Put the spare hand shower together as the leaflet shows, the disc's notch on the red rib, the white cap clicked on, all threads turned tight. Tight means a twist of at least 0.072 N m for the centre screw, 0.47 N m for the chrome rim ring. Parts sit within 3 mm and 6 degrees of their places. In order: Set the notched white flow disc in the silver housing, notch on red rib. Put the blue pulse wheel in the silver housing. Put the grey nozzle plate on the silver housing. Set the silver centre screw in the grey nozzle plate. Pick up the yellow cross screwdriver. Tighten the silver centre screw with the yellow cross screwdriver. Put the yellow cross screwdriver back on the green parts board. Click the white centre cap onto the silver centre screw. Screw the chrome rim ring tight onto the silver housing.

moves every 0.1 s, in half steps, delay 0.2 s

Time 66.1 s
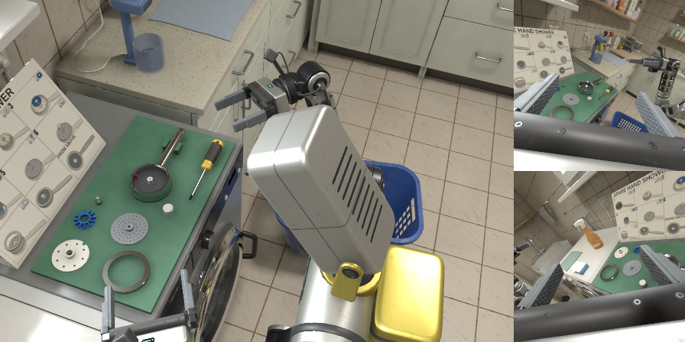C552 R485712449411515457464535586110e559771463 L459700345480511597597490521110e479758259

hold
R500494500 L500494500
R500480500e500482500 L500482500e500480500
R500468500e501466497 L500468500e503468501
R500464500e500464496 L500464500e504464500
R500474500e501472497 L500474500e502472499
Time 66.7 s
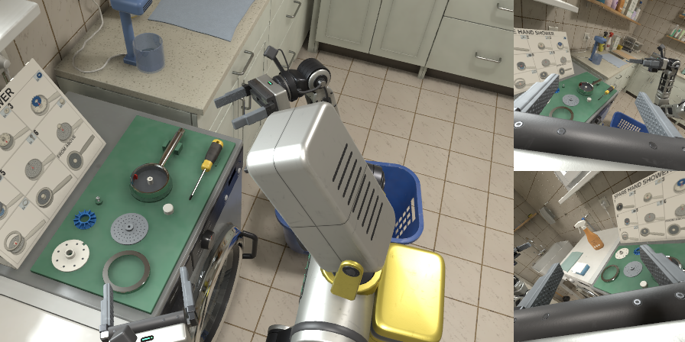C552 R485709449411515457464535586110e558769463 L458697345480512597597490521110e479756259

R500488500e500488500 L500488500
Re500498500
hold
hold
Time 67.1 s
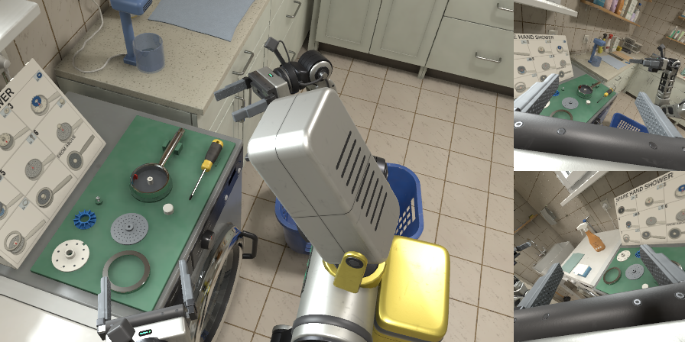C552 R485705449411515457464535586110e559763463 L459693345480511597597490521110e479750259

B500500498
B500500493
B500500486
B500500478
B500500470
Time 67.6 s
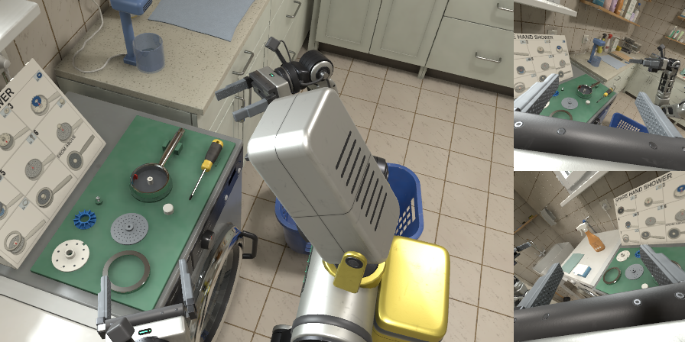C552 R486705450411515457465535587110e560763462 L459693346481511597597490520110e478750260

R501500502 L501500502 B500500463
B500500456
B500500449
B500500444
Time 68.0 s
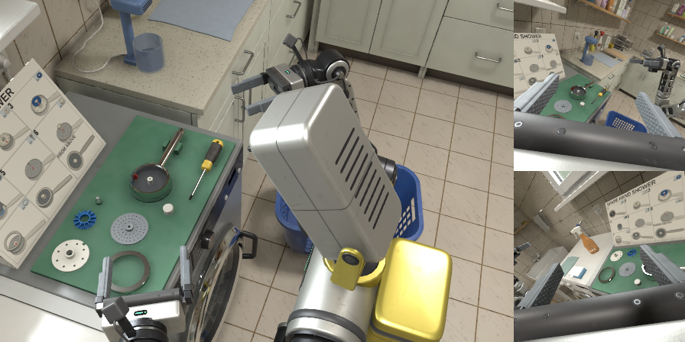C552 R493705454408515464471535589110e569763461 L458693353488511599599490513110e471750266

B500500439
R502500499 B500500434
B500500429
L501500502 B500500425
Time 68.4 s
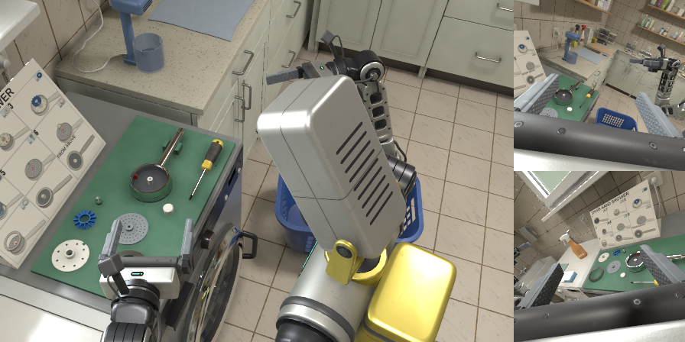C552 R510705463403515479486535593110e587763457 L460693368504511599600490497110e457750281

B500500422
B500500420
L500498500 B500500419
B500500418
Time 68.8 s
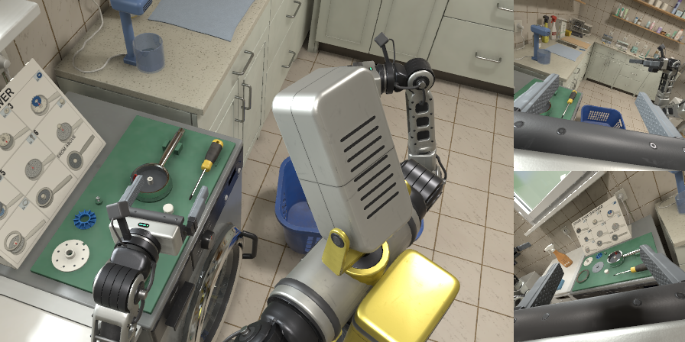C552 R539705469401515504509535593110e610763446 L466693391529512595596490472110e444750305

B500500418
R502500501 B500500419
B500500420
B500500422
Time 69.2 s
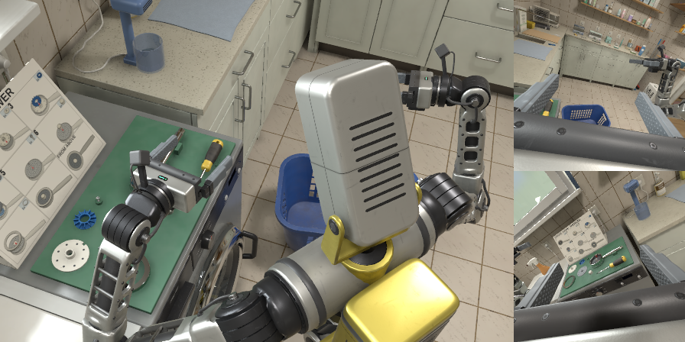C552 R569705469405515529532535588110e632763429 L479693411551512585586490449110e435750334

B500500424
R498500499 B500500428
B500500432
B500500437
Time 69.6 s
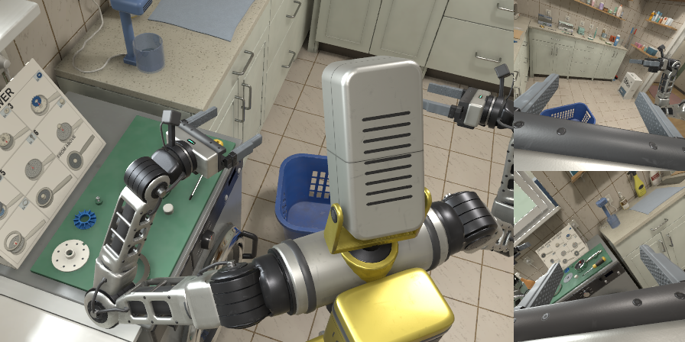C552 R596705462415515550552535578110e648763408 L495692427570511570571490430110e434750362

L498500500 B500500443
B500500449
B500500454
R498500502 B500500461
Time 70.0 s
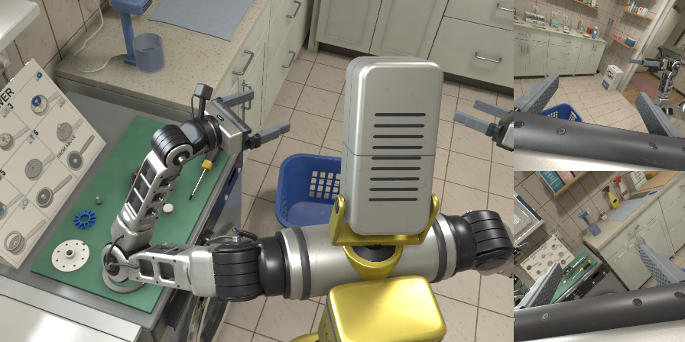C552 R617705451426515566566535566110e656763388 L510692437583511555556491418110e438750385

B500500468
B500500476
B500500483
L498500498 B500500491
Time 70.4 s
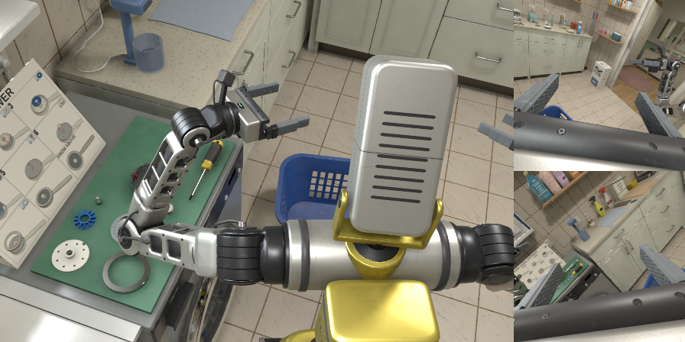C552 R628705443435515574574535557110e660763375 L521692441589511545546490412110e443750399

B503500497
R498500500 B514500500
B530500500
B544500500
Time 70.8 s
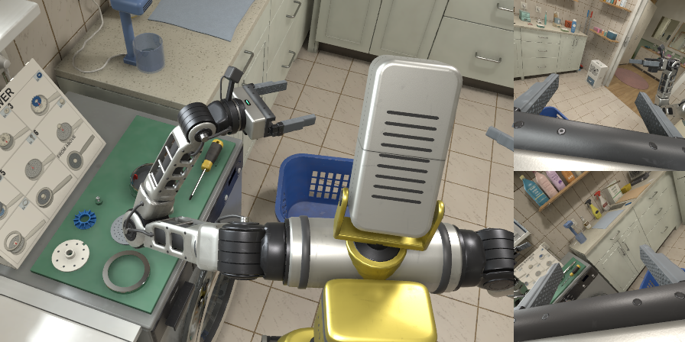C552 R631705440438515577576535555110e661763372 L524692442590511542543491410110e444750403

B551500500
R500500502 B552500500
B547500500
B537500500
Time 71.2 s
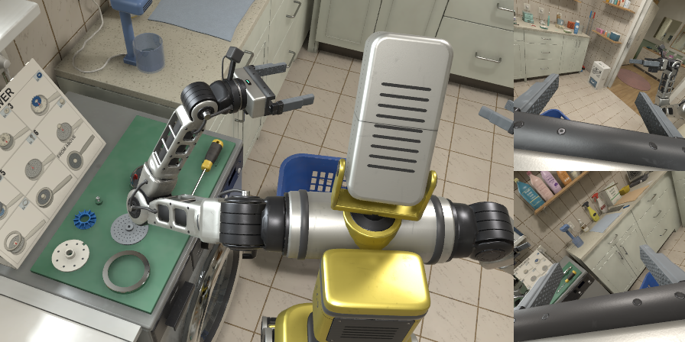C552 R631705458438515577576535555110e661763389 L524693459590512542543490410110e445750420

B522500500
B507500501
B499500506
B498500515
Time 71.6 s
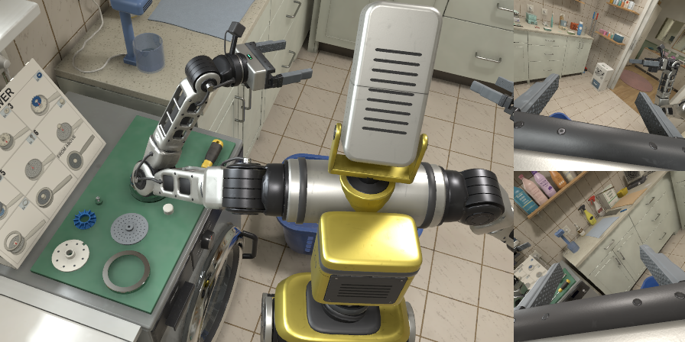C552 R631705475437515576576535555110e661763405 L524693477590512542543490410110e445750436

B499500524
L498502502 B500500533
R498500500 B501500541
B501500549
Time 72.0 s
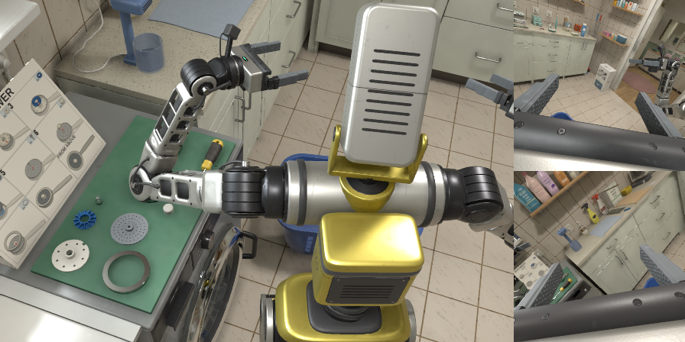C552 R628705477434515574573535558110e661763410 L520693474588511545546490412110e443750431

R498500502 B501500555
B500500561
L498500500 B500500567
R500500500 B500500572
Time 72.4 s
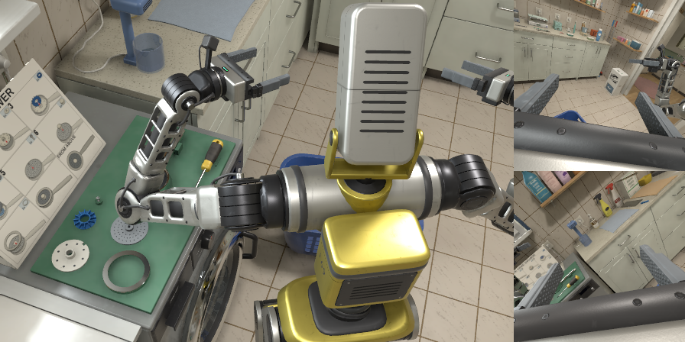C552 R613705487424515564564535568110e656763425 L508693469581511558559490420110e438750415

B500500575
B500500578
B500500580
B500500581
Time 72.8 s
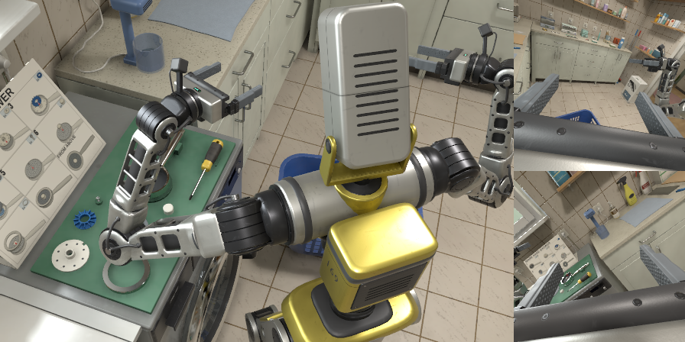C552 R590705498412515546548535580110e645763447 L491693457566511574575490434110e434750389

B500500581
R500500500 B500500579
B500500577
B500500574
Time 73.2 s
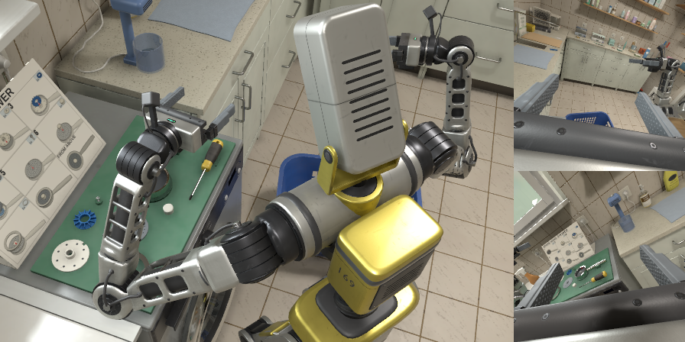C552 R561705504404515523527535590110e628763467 L475693440546511588589490455110e437750360

B500500570
B500500565
B500500559
B500500552
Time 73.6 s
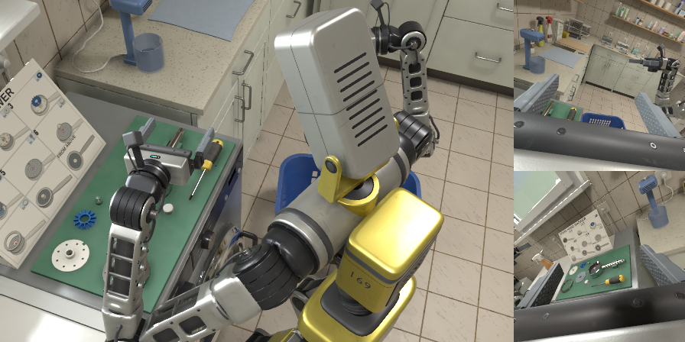C552 R534705503401515500506535593110e607763482 L465693421525511596597490476110e446750335

B500500545
R503500500 L501500502 B500500537
B500500529
B500500521
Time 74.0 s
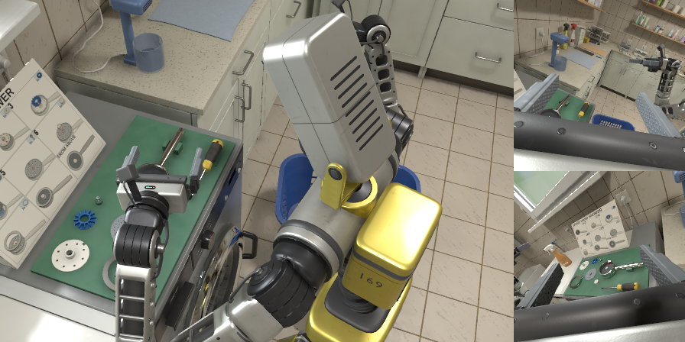C552 R516705498402515484490535593110e591763490 L461693406509511599599490492110e456750318

B500500512
R501500502 L501500502
hold
hold
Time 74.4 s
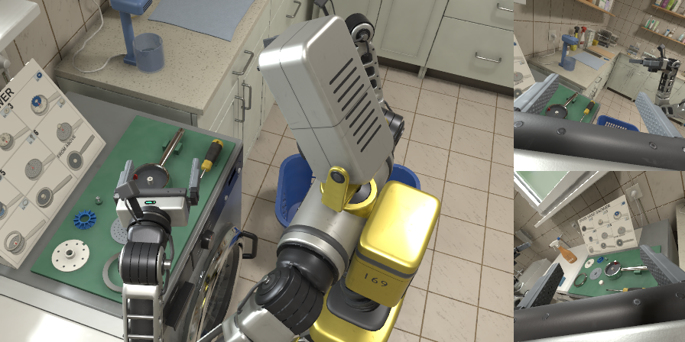C552 R508705495404515478484535592110e584763492 L460693400502511599600490499110e461750311

hold
L487516502492500498460
L470534506480500499460
L450556507468500500460
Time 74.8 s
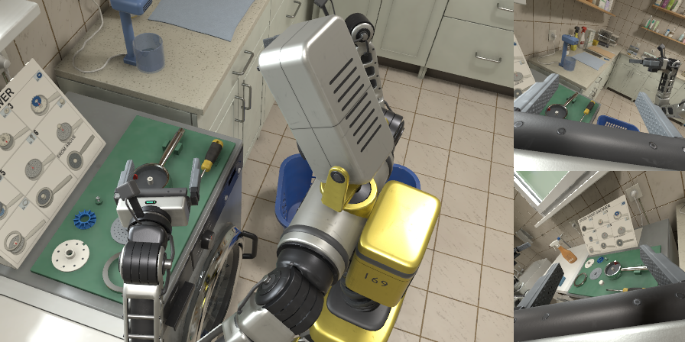C552 R509705496404515478484535592110e584763492 L460693400502511599600490499110e461750312

L435574510458498499466
L429582509454498497500
L428584508453498498500
L427586506453498498500
